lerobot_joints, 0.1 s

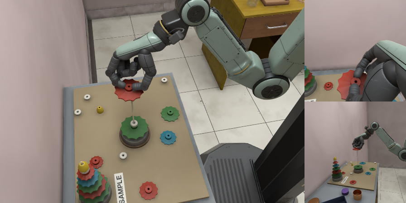R joints 3 7 132 13 -95 29, 573 64 243, 15 45 -88, 96 -29 1, 6, tips 22 38 129, 25 72 131, 8 54 76, -14 52 67. Torso joints 757. Camera 519 529 782, -1 -62 -79, -100 2 0
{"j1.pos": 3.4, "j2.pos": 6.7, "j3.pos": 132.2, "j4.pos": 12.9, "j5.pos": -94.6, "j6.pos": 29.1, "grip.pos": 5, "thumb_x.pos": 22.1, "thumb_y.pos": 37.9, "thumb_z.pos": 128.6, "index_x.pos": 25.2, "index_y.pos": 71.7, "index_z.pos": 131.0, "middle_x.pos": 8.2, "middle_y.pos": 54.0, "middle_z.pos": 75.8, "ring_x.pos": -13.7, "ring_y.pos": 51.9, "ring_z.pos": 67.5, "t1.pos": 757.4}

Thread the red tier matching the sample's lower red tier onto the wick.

{"j1.pos": 3.0, "j2.pos": 6.0, "j3.pos": 132.7, "j4.pos": 12.7, "j5.pos": -94.7, "j6.pos": 29.5, "grip.pos": 0, "thumb_x.pos": 24.3, "thumb_y.pos": 52.7, "thumb_z.pos": 121.6, "index_x.pos": 27.0, "index_y.pos": 57.4, "index_z.pos": 122.8, "middle_x.pos": 8.2, "middle_y.pos": 54.2, "middle_z.pos": 75.5, "ring_x.pos": -13.7, "ring_y.pos": 51.7, "ring_z.pos": 67.5, "t1.pos": 757.5}
